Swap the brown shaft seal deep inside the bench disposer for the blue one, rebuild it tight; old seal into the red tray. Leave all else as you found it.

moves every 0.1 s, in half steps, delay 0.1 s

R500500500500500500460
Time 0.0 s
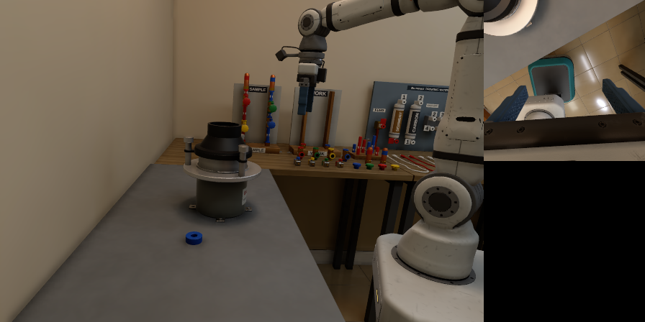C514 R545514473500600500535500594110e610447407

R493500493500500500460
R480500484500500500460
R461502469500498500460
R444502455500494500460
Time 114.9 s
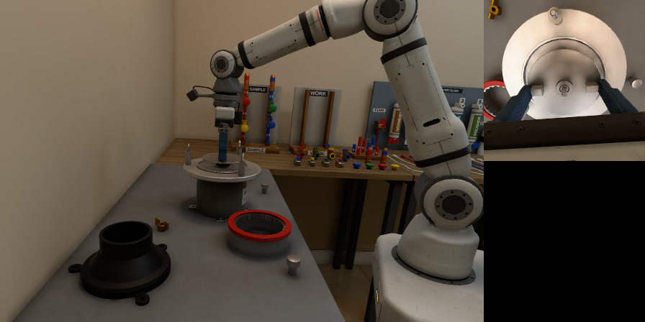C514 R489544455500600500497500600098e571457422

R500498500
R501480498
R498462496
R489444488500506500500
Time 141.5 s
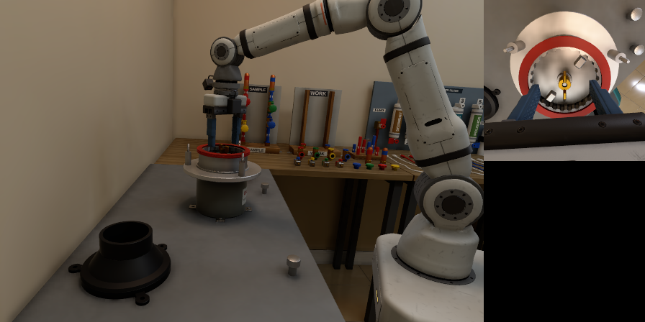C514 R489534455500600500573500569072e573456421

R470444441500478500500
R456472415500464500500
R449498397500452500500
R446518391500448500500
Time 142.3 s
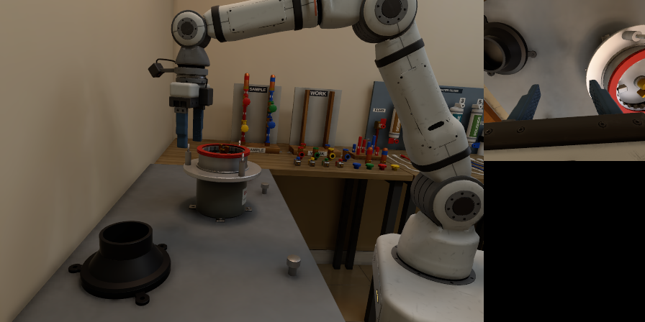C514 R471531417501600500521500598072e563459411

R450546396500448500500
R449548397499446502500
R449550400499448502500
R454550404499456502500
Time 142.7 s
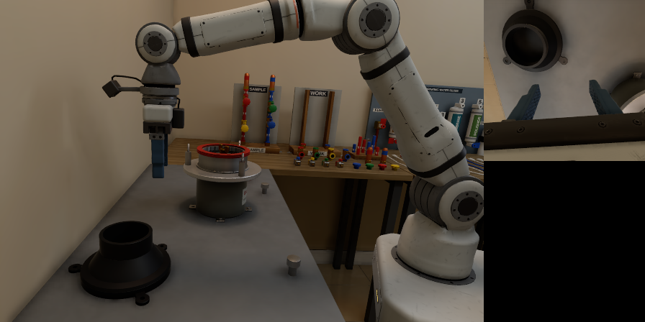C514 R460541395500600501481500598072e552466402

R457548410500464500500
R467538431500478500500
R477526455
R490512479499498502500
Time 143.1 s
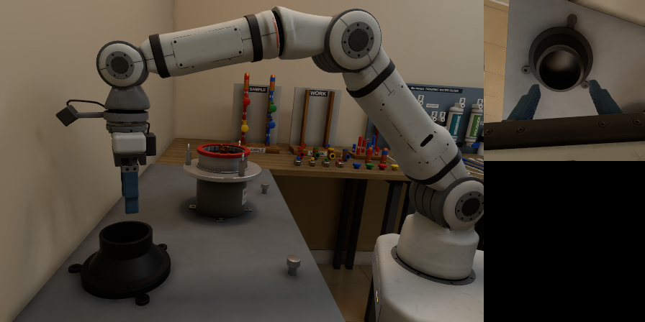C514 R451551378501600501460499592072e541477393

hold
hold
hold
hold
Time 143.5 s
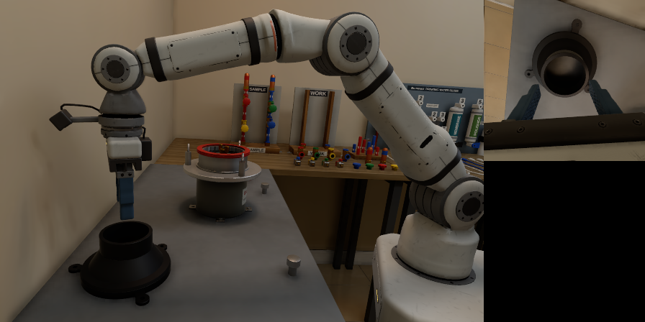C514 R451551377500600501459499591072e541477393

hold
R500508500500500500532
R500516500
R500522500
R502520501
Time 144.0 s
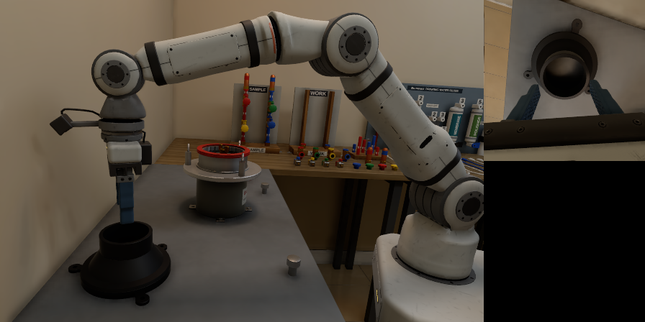C514 R451554377500600501459500591078e540478393

R502520501498502499500
R499520502
R499522502
R502522501
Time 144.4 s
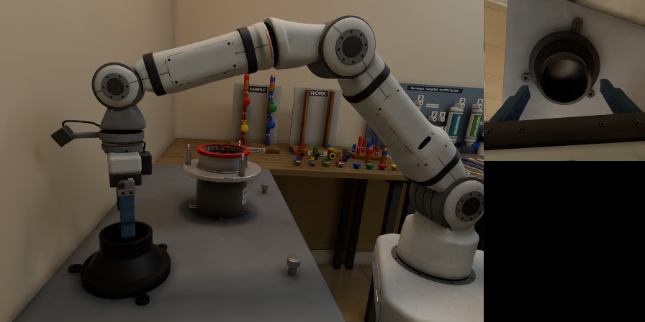C514 R450558377501600500460500592104e539479393

R503526499
R500534500
R500536500
R500530500
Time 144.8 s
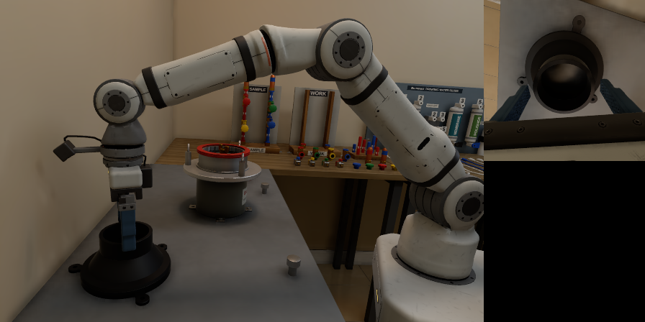C514 R451565377501600500460500592104e538480393

R500516500
hold
hold
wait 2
R501500498500500500460
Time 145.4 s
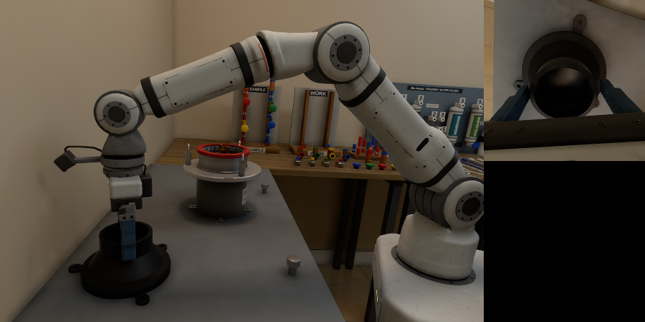C514 R451568377501600500460500592104e537481392

R501500498500500500460
R500498500500500500460
R500498500500500500460
R500500500500500500460
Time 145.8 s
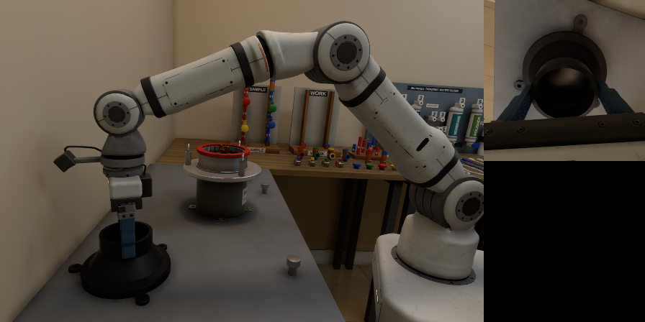C514 R451568377501600500460500592089e537481392

R500500500500500500490
R500496500500500500490
R502482501500500500490
R502460501
R504432508
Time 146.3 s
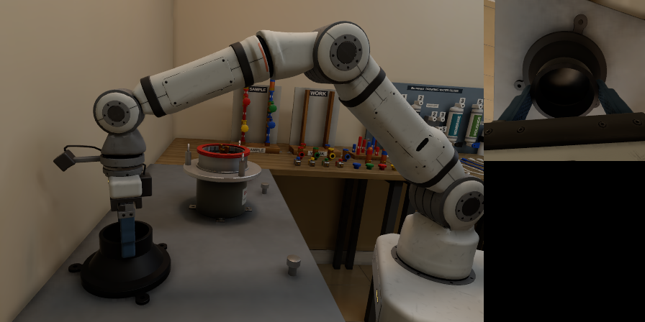C514 R451567377501600500460500592088e538481392

R508410517
R517396536
R527392552
R535398570
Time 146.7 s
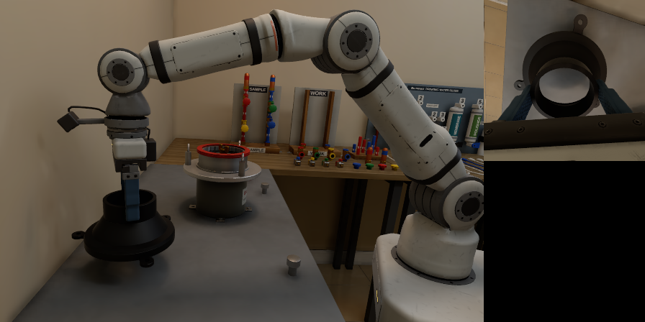C514 R453550381501600500460500592088e543475395

R540410580502500501500
R545422591
R549432599500500500500
R551442603
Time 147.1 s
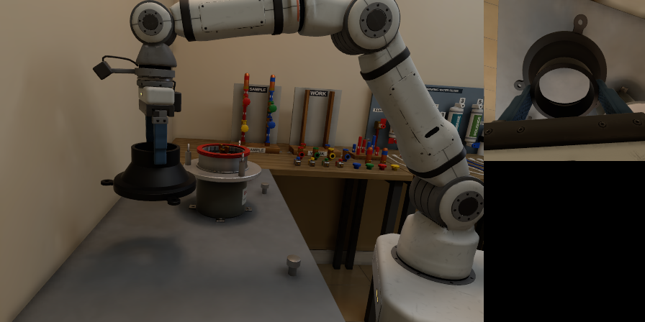C514 R461530397500600500460500592088e553465402

R553450606
R554458609
R556466610
R556474610
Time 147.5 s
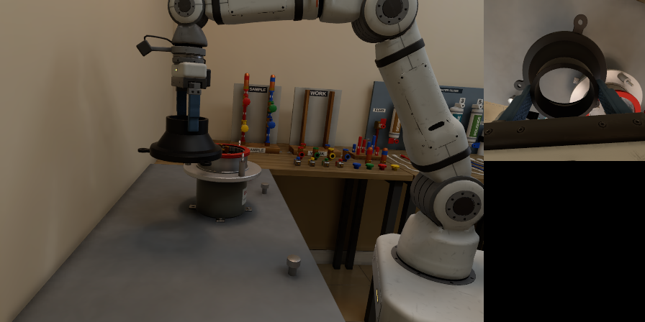C514 R472519420500600500460500592088e564459411

R554480612
R554492609
R551504603
R537516574
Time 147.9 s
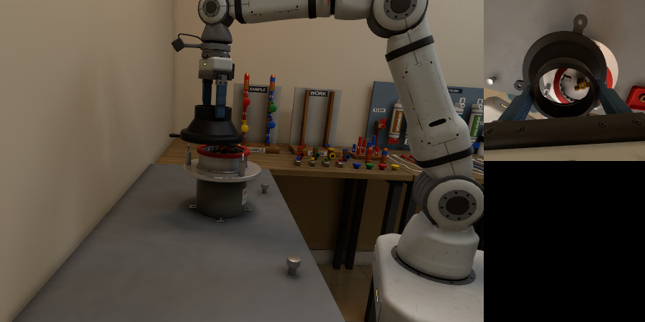C514 R484516444500600500460500592088e573455417

R523524545
R509516518
hold
R500498500
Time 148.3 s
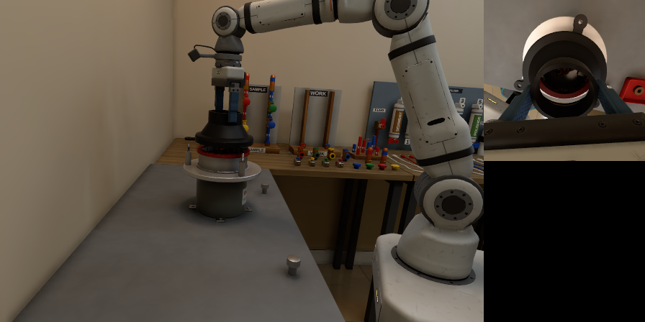C514 R490520455500600500460500592088e575455420

hold
hold
R498502499
R498508499
R498518499
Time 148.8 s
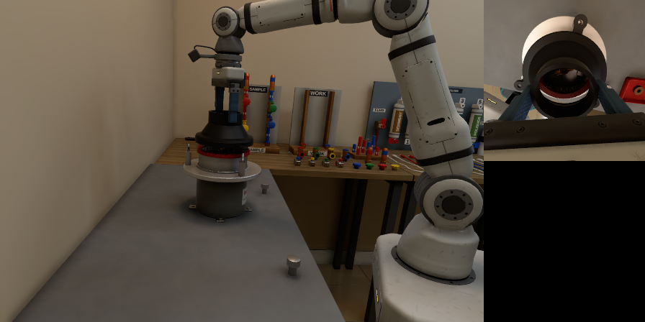C514 R489520455500600500460500592088e575455420

R500524500
R501526498
R500524500
R501518498
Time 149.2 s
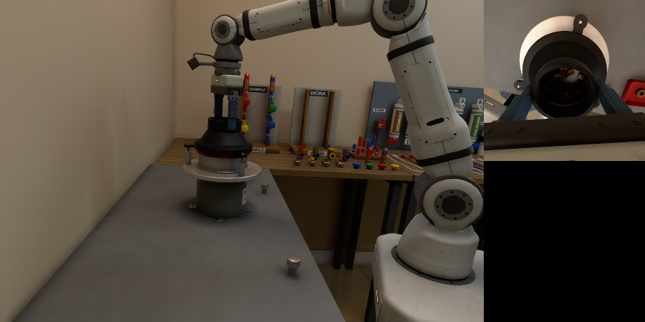C514 R489525455500600500460500592088e574455421

R500512500
hold
hold
R500504500500500500516
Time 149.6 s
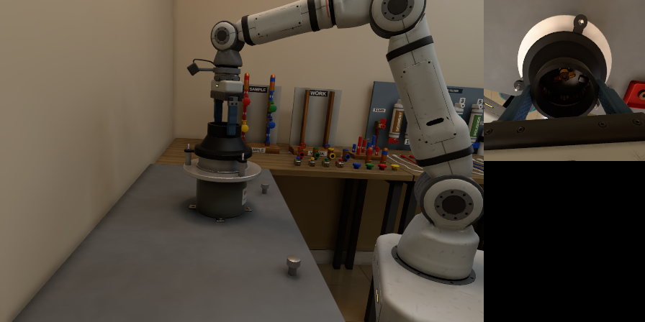C514 R489528455500600500460500592088e574455421

R500502500
hold
R500496500
R502480501
R502462501
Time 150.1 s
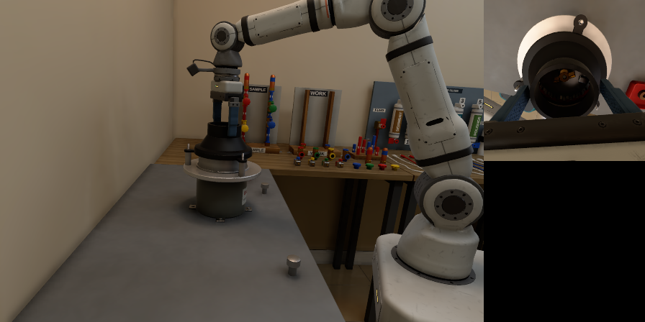C514 R489528455501600500460500592104e574455421

R502444501
R503436507
R511452534500492500500
R521478565500484500500
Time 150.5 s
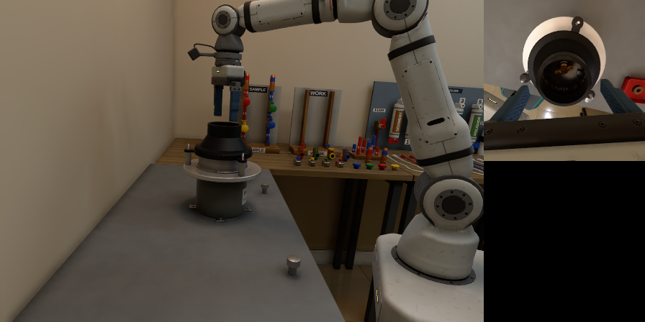C514 R489517456500600500460500592104e575455421

R531512593500470500500
R534540606502456501500
R534564606500448500500
R533576600500446500500
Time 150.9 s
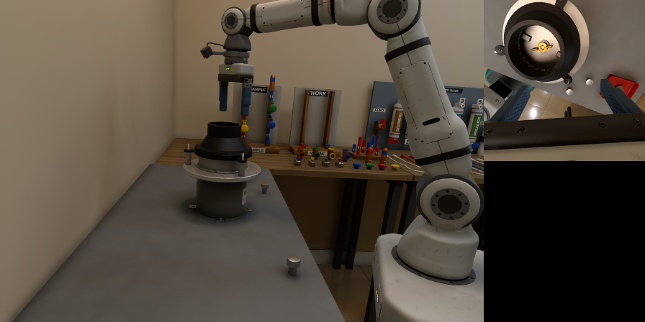C514 R495518473500600500441500581104e575456427

R531588589502446501500
R528598580502446501500
R523608566501446498500
R519614554501448498500
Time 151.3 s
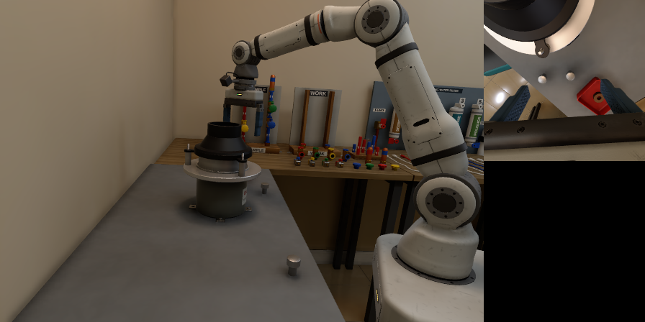C514 R502536493500600499414500552104e573460436

R513616538502452501500
R509612526502458501500
R505592513502474501500
R504564505500488500500
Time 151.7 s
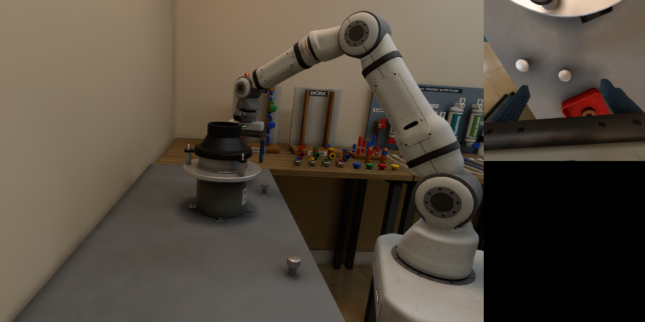C514 R505564502500600500401500516104e567467446

R502532501
R500510500
R500500500502500501500
hold
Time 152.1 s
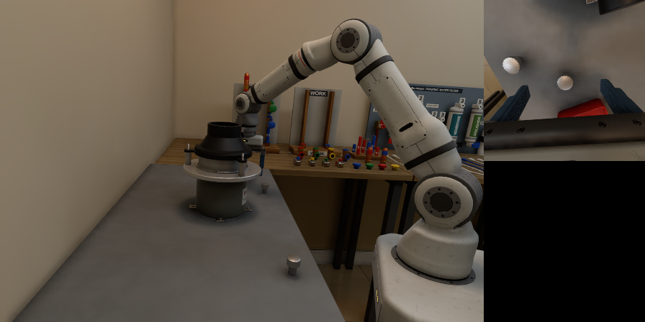C514 R505570503500600499401500513104e566468448

R500498500
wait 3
R500498500
hold
hold
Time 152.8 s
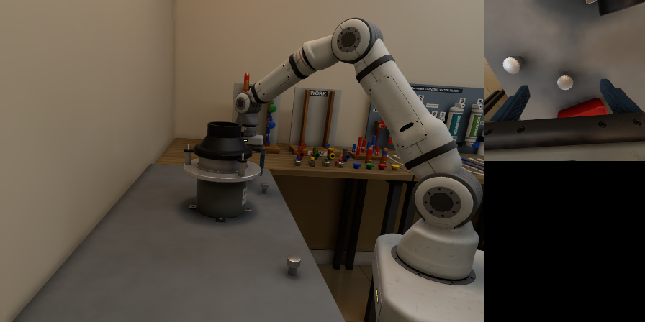C514 R505570503500600500401500513104e566468447

hold
R498518499500500500460
R498536499500500500460
R498542499500500500460
R501534498
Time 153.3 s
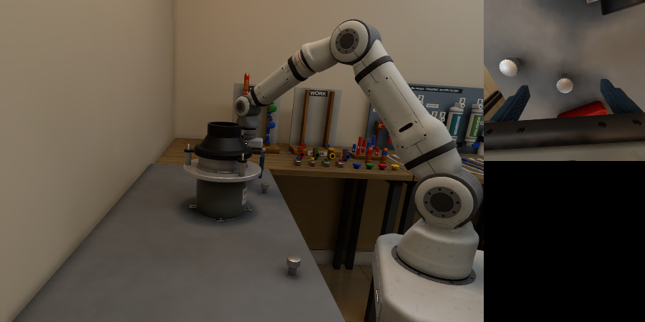C514 R505574503500600500401500513104e565469448

R501518498500500500460
R500506500500500500460
R500500500500500500460
hold
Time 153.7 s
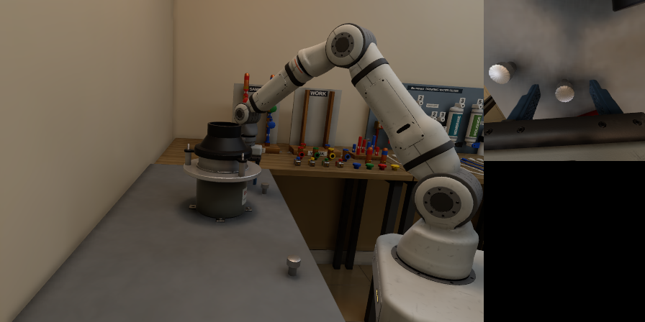C514 R505578503500600500401500513068e563471449

hold
hold
hold
hold
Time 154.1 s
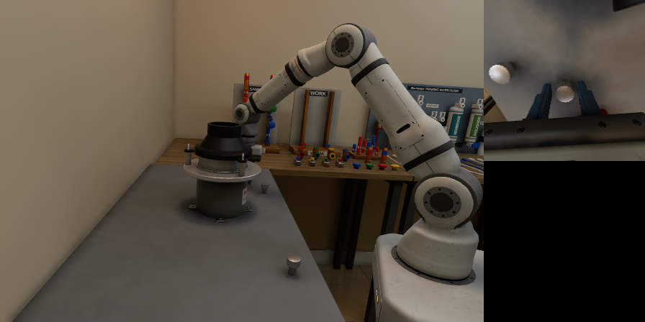C514 R505578503500600500401500513037e563471449

R499500502500500500463
hold
hold
R500496500
R498482499
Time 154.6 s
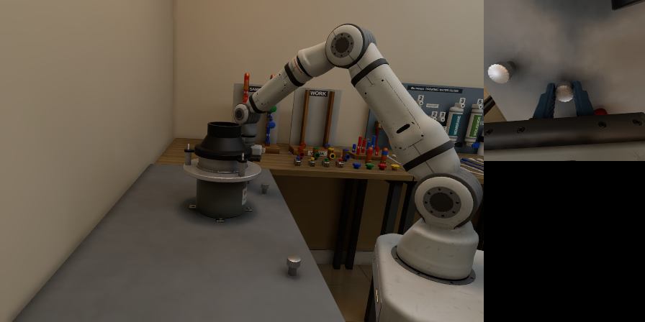C514 R505578503500600500401500513025e563471450

R497464498500498500500
R491440489500496500500
R483422479500494500500
R473406465500488500500
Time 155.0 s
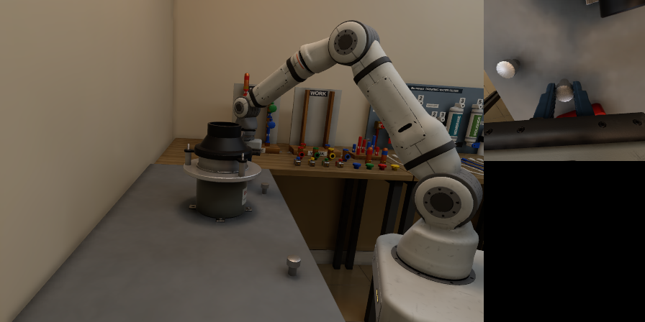C514 R504571502500600500401500512024e565469447

R465396455498482499500
R458394447500478500500
R455398445500476500500
R453402441500476500500
